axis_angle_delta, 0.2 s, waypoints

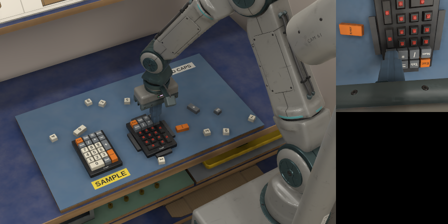R 490 126 54, 2 0 -100, 4 100 0, 0. Camera -366 642 1104, 58 -38 -72, -52 -85 3

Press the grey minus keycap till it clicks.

position: 0.0 -0.1 -1.6; rotation: -0.24 0.90 -0.37 0.4; gripper: 0.0
